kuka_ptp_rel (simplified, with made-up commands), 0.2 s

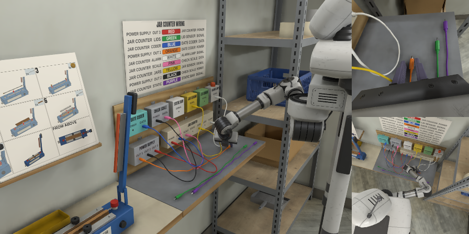R joints 79 102 -113 125 -127 94 134, 613 -293 23, 9 -69 -71, -99 -13 1, 24. Torso joints 622. Base. Camera 174 1096 654, 45 -83 -32, -88 -47 -1

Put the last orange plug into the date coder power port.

PTP_REL {A1 -0.08, A2 -0.41, A3 -0.66, A4 -0.26, A5 -0.65, A6 -0.28, A7 0.19}
